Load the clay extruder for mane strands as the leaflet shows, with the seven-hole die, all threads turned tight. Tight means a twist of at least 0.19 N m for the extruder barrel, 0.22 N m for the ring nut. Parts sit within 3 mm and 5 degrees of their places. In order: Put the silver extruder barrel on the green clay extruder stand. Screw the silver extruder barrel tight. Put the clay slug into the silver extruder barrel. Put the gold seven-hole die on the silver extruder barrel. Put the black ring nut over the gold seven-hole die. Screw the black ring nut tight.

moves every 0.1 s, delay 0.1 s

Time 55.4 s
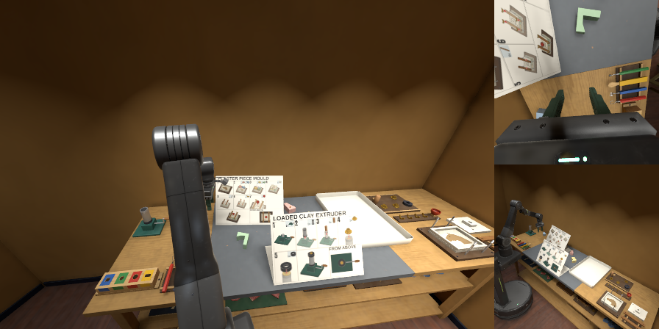C527 R453645416500600500500500400048e459534340

B489452501
B488448500
B486445500
B485442500
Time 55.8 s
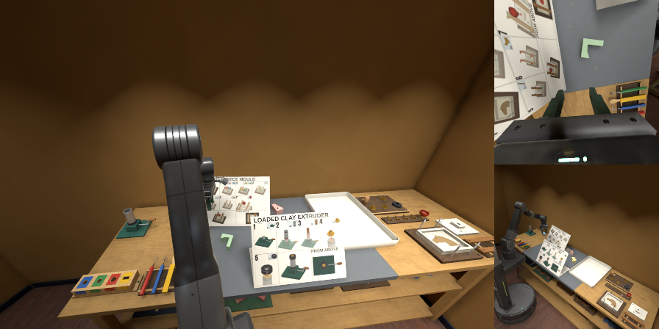C527 R453645416500600500500500400048e458534340

B485439500
B485437500
B485435500
B484433500
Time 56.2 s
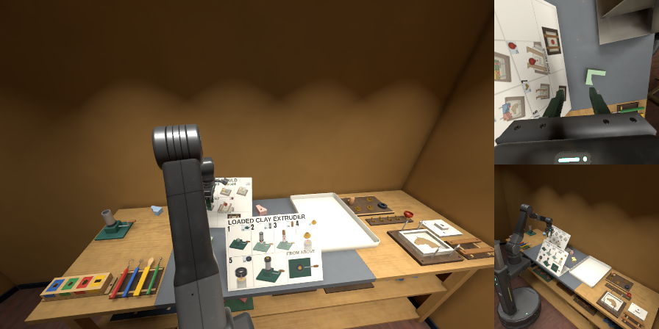C527 R453645416500600500500500400048e457534340

B483431501
B483430501
B483429500
B483429500
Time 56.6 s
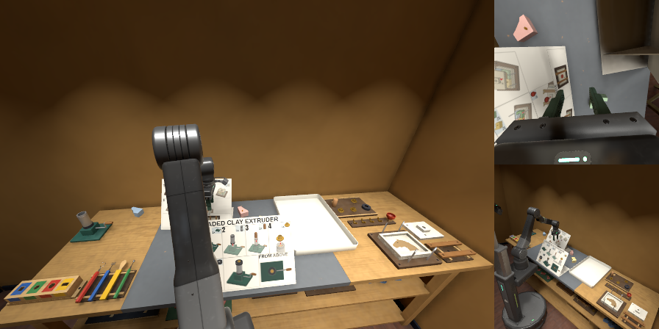C527 R452645416500600500500500400048e456534340

B483429500
B483430500
B483430500
B483431501
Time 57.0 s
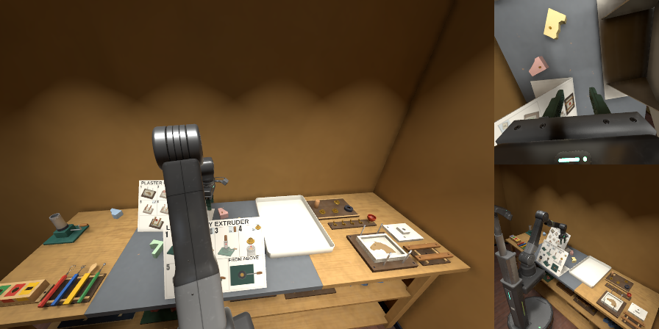C527 R452645416500600500500500400048e456534340

B484432501
B484434500
B485436500
B485439500
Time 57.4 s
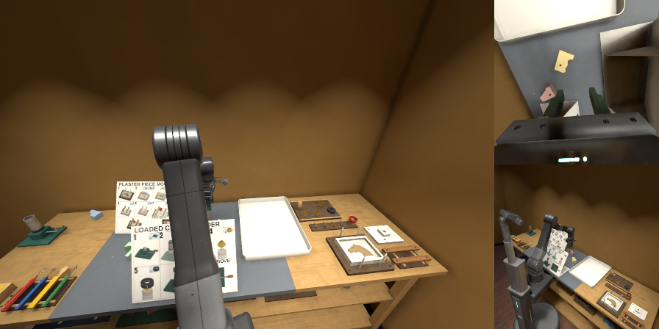C527 R452645416500600500500500400048e457534340

B486442500
B486444500
B487447500
B488451500
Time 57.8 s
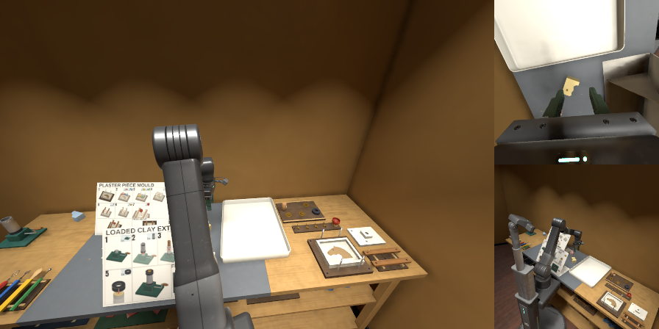C527 R452645416500600500500500400048e457534340

B490455500
B490459501
B491463501
B492468500
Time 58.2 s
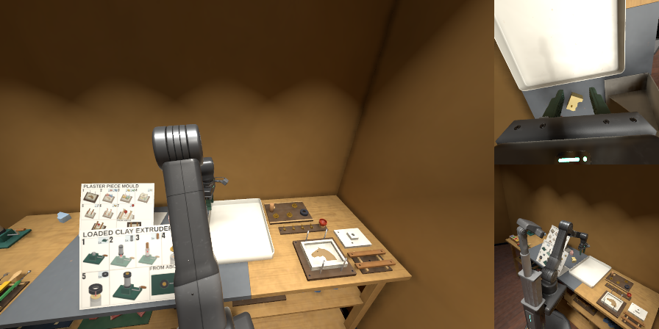C527 R452645416500600500500500400048e458534340

B493472500
B494477500
B496482500
B497486500
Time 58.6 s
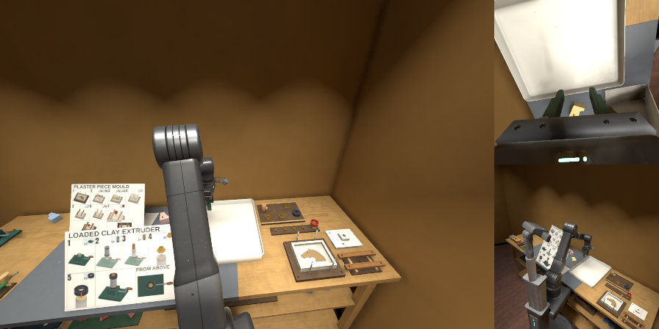C527 R452645416499600500500500400048e459534340

B498491500
hold
hold
hold
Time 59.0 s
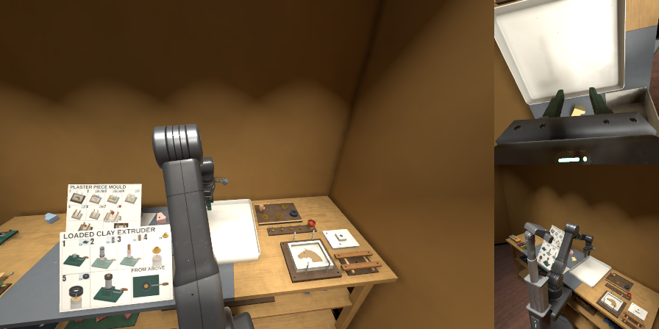C527 R452645416500600500500500400048e460534340

hold
hold
R511502505
R523505513
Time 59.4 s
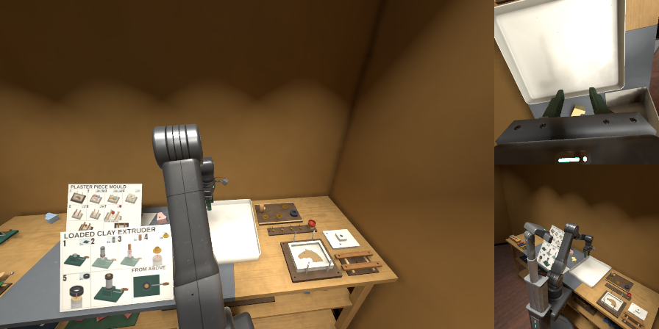C527 R453645417500600500500500400048e461534340

R534509519
R541510523
R544511525
R543511525
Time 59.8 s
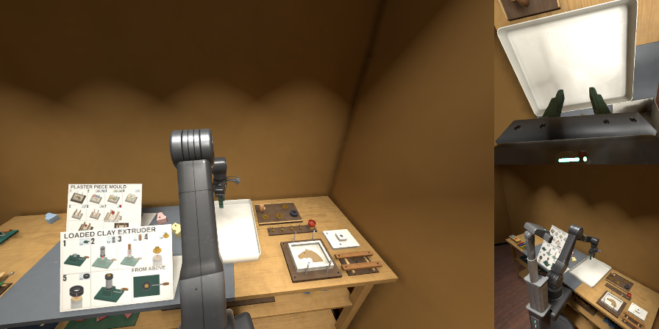C527 R469649426499600500500500400048e466538347

R543511524
R543510524500499500500
R543510524
R543511524
